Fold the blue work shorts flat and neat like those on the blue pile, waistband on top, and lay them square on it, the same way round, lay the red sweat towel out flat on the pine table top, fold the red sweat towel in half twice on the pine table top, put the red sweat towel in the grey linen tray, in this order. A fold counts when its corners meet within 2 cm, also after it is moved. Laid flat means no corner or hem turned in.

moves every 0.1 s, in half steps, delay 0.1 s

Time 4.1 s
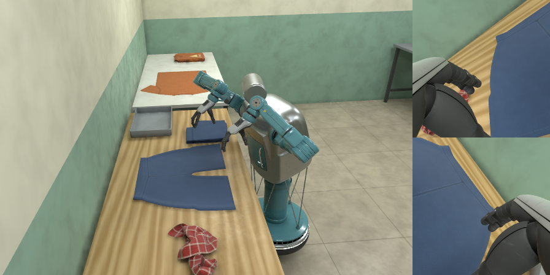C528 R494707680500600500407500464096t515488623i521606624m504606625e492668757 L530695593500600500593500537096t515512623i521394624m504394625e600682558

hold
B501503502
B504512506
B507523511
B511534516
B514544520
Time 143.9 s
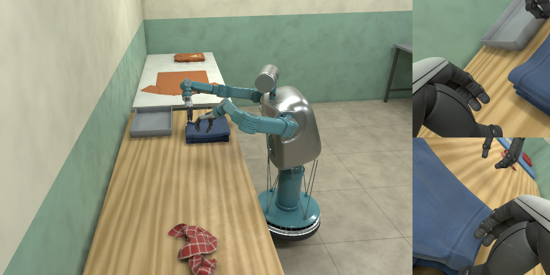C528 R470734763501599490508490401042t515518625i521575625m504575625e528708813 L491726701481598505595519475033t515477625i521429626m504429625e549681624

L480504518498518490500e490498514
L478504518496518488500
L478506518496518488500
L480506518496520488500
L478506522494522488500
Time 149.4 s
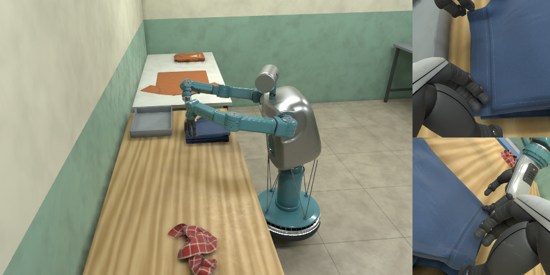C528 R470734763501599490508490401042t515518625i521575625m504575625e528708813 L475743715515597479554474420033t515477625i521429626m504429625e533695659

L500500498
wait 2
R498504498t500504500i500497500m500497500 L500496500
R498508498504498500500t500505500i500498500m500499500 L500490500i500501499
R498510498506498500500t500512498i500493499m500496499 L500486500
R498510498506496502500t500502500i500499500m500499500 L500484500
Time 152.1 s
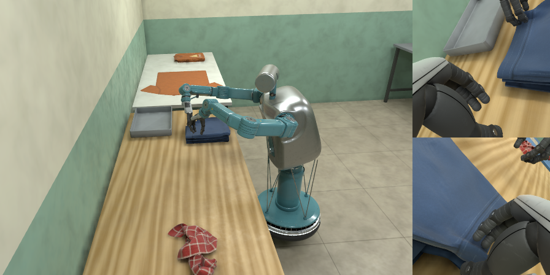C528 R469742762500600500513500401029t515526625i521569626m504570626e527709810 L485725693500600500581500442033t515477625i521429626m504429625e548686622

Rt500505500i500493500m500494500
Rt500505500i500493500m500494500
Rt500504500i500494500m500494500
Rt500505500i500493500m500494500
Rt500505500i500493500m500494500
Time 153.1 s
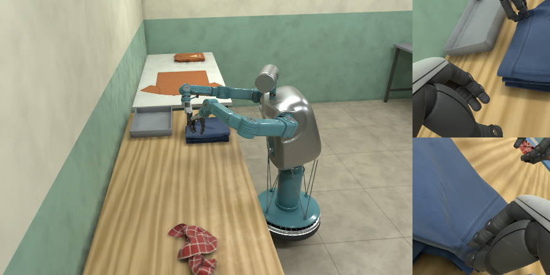C528 R469742762500600500513500401001t515536625i522551626m504553626e527709810 L485725693500600500581500442033t515477625i521429626m504429625e548686622

Rt500506499i499496499m500497499
Rt501517494i498490496m501494497
Rt503529488i497483492m501491495
Rt504535484i497477489m501489494
hold
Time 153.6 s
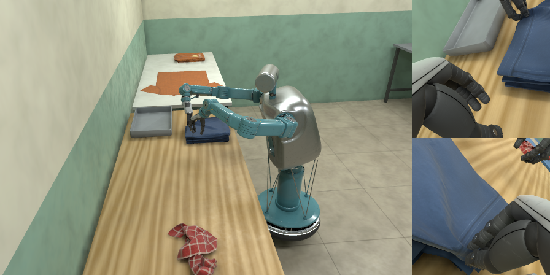C528 R469742762500600500513500401000t515538625i522550626m504549625e527709810 L485725693500600500581500442033t515477625i521429626m504429625e548686622

hold
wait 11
R500500500498500500500
R498500498494500500500
R498498496490500498500
R498498496488500498500
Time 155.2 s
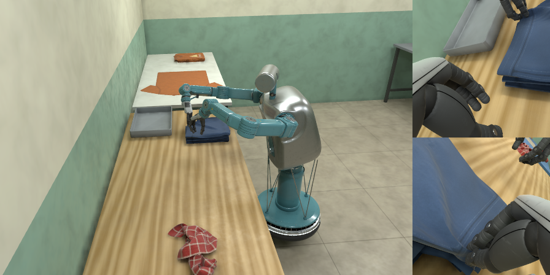C528 R469742761501600496513496401000t515538625i522550625m504549625e527709810 L485725693500600500581500442033t515477625i521429626m504429625e548686622

R498500496486500498500
R496500496484500498500
R496500494482500498500
R496500494480500498500
R496502496480500498500
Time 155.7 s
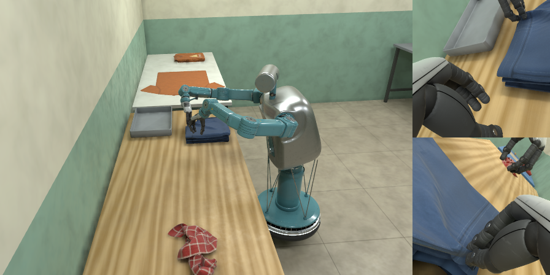C528 R468742759503598480512480403000t515538625i522550625m504549625e527713810 L485725693500600500581500442033t515477625i521429626m504429625e548686622

R496504494480500498500
R496504494480500498500
R498504496480500498500
R498504496482500498500
R498504496486500498500
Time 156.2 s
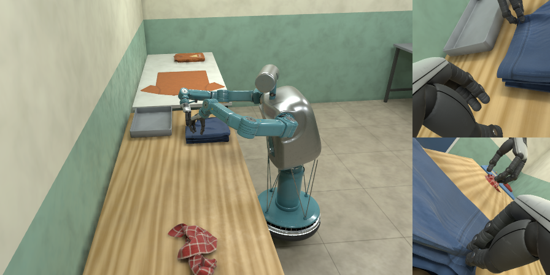C528 R467743757505593463512462408000t515538625i522550625m504549625e527717809 L485725693500600500581500442033t515477625i521429626m504429625e548686622

R498502498
hold
hold
hold
R502500500510502502500t503530486i497481491m501493496
R502500502522504502500t502515493i499495497m501503498
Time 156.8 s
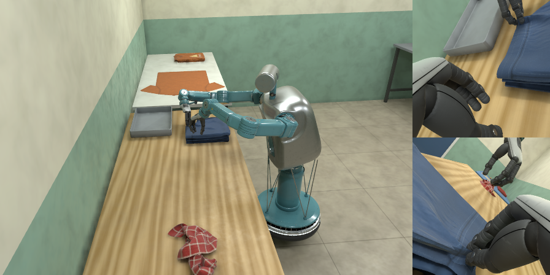C528 R467743757505592461511460409000t515538625i522550625m504549625e527717809 L485725693500600500581500442033t515477625i521429626m504429625e548686622

R502500502530502504500t500497498i499510500m501512500
R500500500532500504500t500489499i499515500m501512500
R500498498532500502500t501487500i499515499m500515501
R500496496532500502500m500509501
R500496494532500504500t500497501i500503500m500504501e494468486
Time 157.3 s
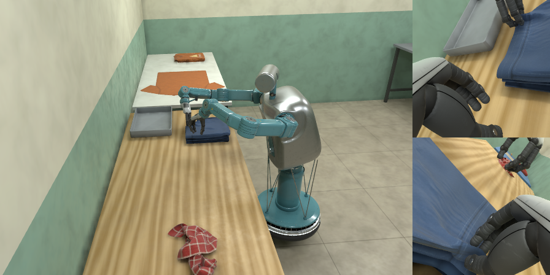C528 R467743758502599488511488401021t515529624i521565625m504564624e526711807 L485725693500600500581500442033t515477625i521429626m504429625e548686622

R500498494532500504500 Le502490502
R500498494530500504500
R502500494528500502500t500501500i500499500
R502502496524500502500
R500502500520500502500 L498500500
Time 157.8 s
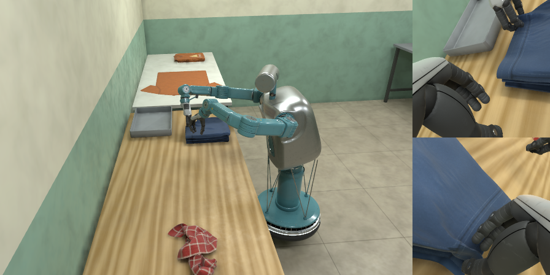C528 R467743758498599516511516402024t515528625i521566625m504566625e524705802 L485725693500600500581500442033t515477625i521429626m504429625e549685622

R500502506512500502500
R498500512506500500500
R498500518
R500500518
R500500516
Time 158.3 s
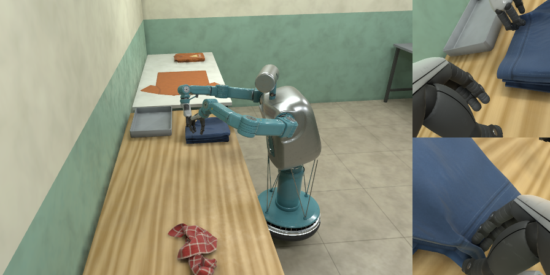C528 R467743761498597524511524404023t515528625i521566625m504566625e524704802 L484725693500600500581500442033t515477625i521429626m504429625e549685622

R498502514
R498506510
R500508506
R500508504
R500508502
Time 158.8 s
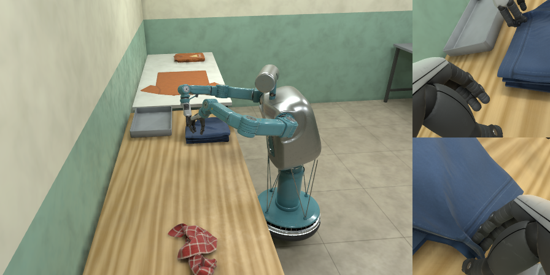C528 R467744763498597524511524404023t515528625i521566625m504566625e525705803 L484725693500600500581500442033t515477625i521429626m504429625e549685622

hold
hold
Ri501500500
Rm499500500
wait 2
R500500502498500500500i500500501 L496504514498504498500
R500496502494500500500 L492508526496508496500
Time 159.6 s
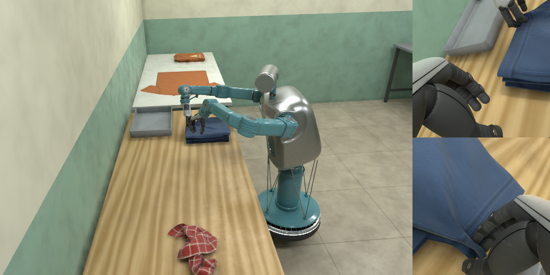C528 R467744763497597523511523403023t515528625i522565625m504566625e525705804 L484725694501600499580499441033t515477625i521429626m504429625e548685623

R500494502488500498500 L490510538496512494500
R500490500486500498500m501500500 L487512544494516492500
R500492500484500498500 L483514550492516492500
R500496500484500500500 L481514554492516492500
R500498498484500500500i500500499 L483514552492518492500
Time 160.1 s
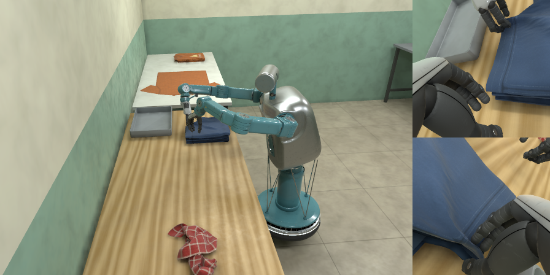C528 R467743763499599510511510401023t515528625i522565626m504566625e526706806 L480729706507599493571490430033t515477625i521429626m504429625e540686638

R500500498486500498500 L485514548492516494500
R500500498488500498500 L487512540494512494500
R500500500490500498500 L492508530496510496500
R500500500 L496504518
R500502498498500500500
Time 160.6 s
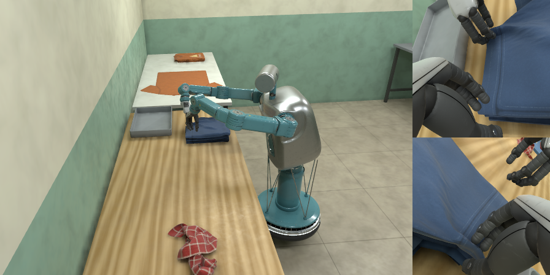C528 R467742763500600500511500401023t515528625i522565625m504566625e526708808 L478731716511599487562483424033t515477625i521429626m504429625e535689651

L500500498500500500500
L500502498
Rt500503500i500498500m500497500
Rt500506500i500496500m500495500
hold
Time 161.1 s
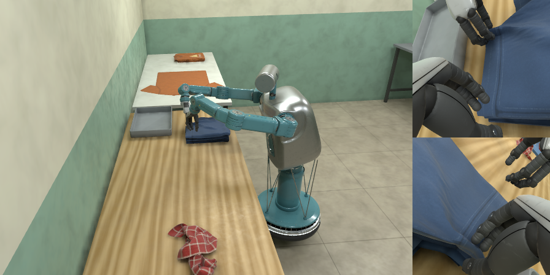C528 R467743762500600500511500401018t515530625i522564625m504563625e526709808 L478732716511599487562483424033t515477625i521429626m504429625e535689651

Rt500505500i500496500m500495500
Rt500505500i500496500m500495500
Rt500505500i500496500m500495500
Rt500505500i500496500m500495500
Rt500505500i500496500m500495500
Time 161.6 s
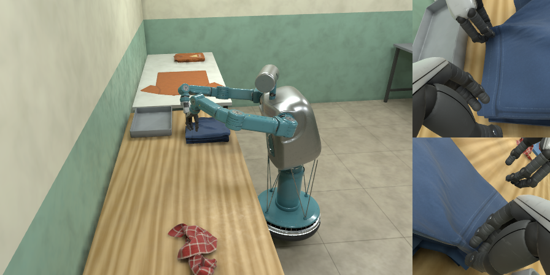C528 R467743762500600500511500401004t515538625i522558625m504556625e526709808 L478732716511599487562483424033t515477625i521429626m504429625e535689651

Rt500505500i500495500m500495500
Rt500507500i499495500m500494500
Ri499494500m500494499
Rt500506499i500493499m500493499
Rt500503498i500491498
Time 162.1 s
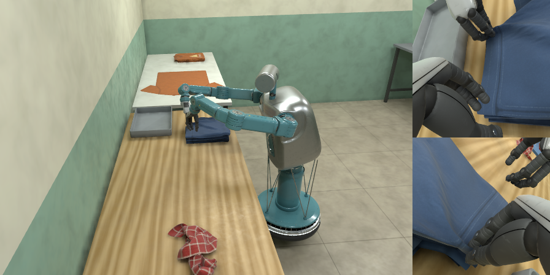C528 R467743762500600500511500401000t515539626i521554627m504552627e526709808 L478731716511599487562483424033t515477625i521429626m504429625e535689651

Rt501519494i499489496m500493496
Rt503531489i498483493m501490494
Rt504541483i497479490m501488493
hold
Ri494483492
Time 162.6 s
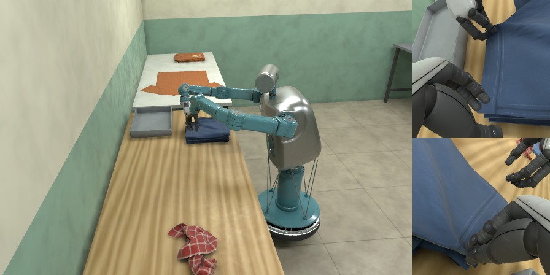C528 R467743762500600500511500401000t514541626i523550626m504550627e526709808 L478732716511599487562483424033t515477625i521429626m504429625e535689651

Rt505537483i496481490
Ri497480490
hold
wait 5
R500500498498500500500 L498502506498502500500
R500500496496500500500 L496504512
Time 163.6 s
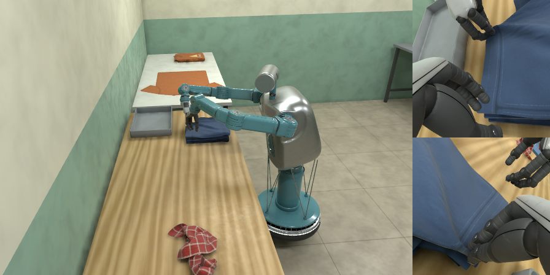C528 R467743762500600500511500401000t513542626i522551626m504551627e526709808 L478732716511598487562483424033t515477625i521429626m504429625e535689652

R498500496494500500500 L496508518498502498500
R498500494492500500500 L496508522498502498500
R500500492492500498500 L496508526498504498500
R500500492490500498500 L494510526496504498500
R500500490490500500500 L494512528496504498500
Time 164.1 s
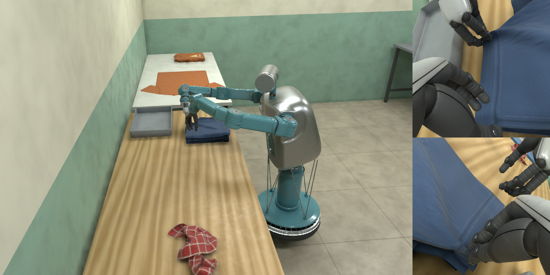C528 R467743760501600493511493401000t513542626i522551626m504551627e526710808 L477733721513598484560480422033t515477625i521429626m504429625e534690660

R498502490490500500500 L494512528496504498500e497502544
R498500490490500500500 L494512528496504498500e499502546
R500500490490500498500 L494510528498504498500e499506546
R500500492492500498500 L494510526498504498500
R500500494492500500500 L494510522498504500500
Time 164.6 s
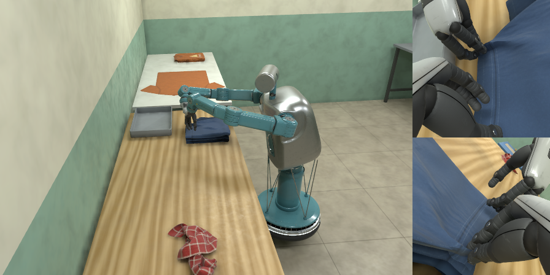C528 R467743757502599484511484402000t513542626i522551626m504551627e526712807 L475737729514597481556476421033t515477625i521429626m504429625e533692672

R500500494492500500500 L496508518498504500500
R500500496494500500500 L498506514498502498500
L498504508
hold
hold
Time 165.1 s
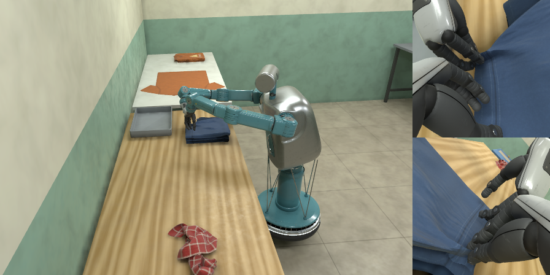C528 R467743756502598479511479403000t513542626i522551626m504551627e526713808 L474738732515597479554474420033t515477625i521429626m504429625e534694679

hold
L500502500
L500506500
L500510500
L500512500
L500514500
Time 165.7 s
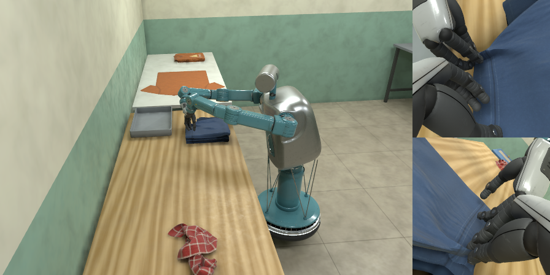C528 R467743756502598479511479403000t513542626i522551626m504551627e526713808 L474740732515597479554474420033t515477625i521429626m504429625e534694678

L500514500
R500502498 L500514500
L500514500
L500512500
L500508500
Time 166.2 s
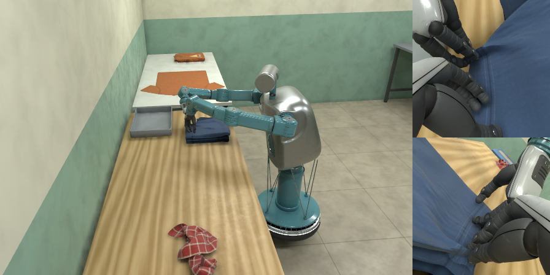C528 R467743756502598480511479403000t513542626i522551626m504551627e526713808 L474743732515597479554474420033t515477625i521429626m504429625e533696677

R498500500
R498500500 L500506498
Lm500499501
hold
hold
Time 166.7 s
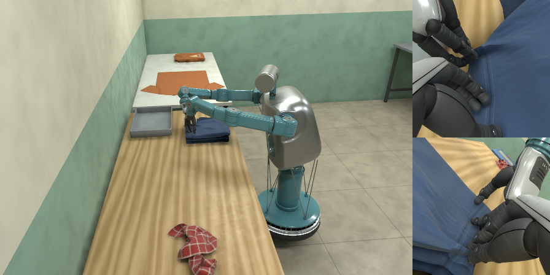C528 R467743756502598480511479403000t513542626i522550626m504551627e526713807 L474744732515597479555475420033t515477625i521430625m504430625e533696677

Rt505533485i497482491m501489493 Li500499500
R502500502502500500500t503517493i499494496m501498496
Rt502495498i499510500m501510498
R500502500502500500500t502486499i499514500m501510498 L500506498498500500500m500498501
R500502500504500500500t502484499i498514500m500514500
R502500500i499509500m500509501
R502500502502500500500t500496500i500503500m500504501
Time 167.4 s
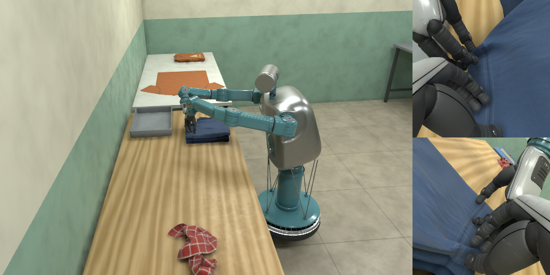C528 R467743756502598482511482402020t515530624i521565626m504564625e526713808 L474744732514597479555475420033t515477625i521429625m504430625e533696677

R502502502502500500500i500499500
R500502502504500500500
R500500500i500499500e500490504 Lm501497500
R500500500
hold
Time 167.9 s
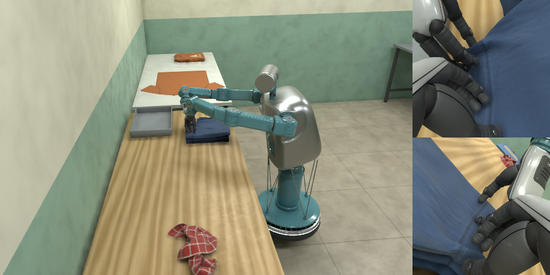C528 R468743757502599484511484402024t515527624i521566626m504566625e526712809 L474744732514597479555475420033t515477625i521429625m504429625e533696677

hold
Li500498500m500498501
Lm499498501
R500500502
R500500506
R498500508 Li500499501
R498500508 Lm500498501
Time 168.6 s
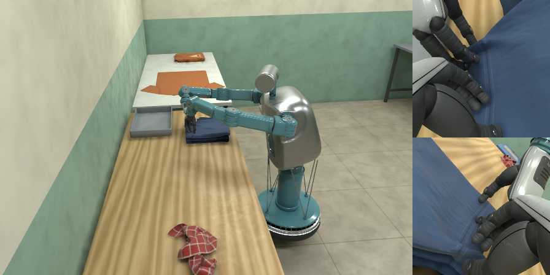C528 R468743758502599484511484402023t515528624i521566626m504566625e527712809 L474744732514597479555475420033t515477625i521429625m504429625e533696677

R498498508
R498500510
R498500510
R498502512
R498502512 Lm500498501
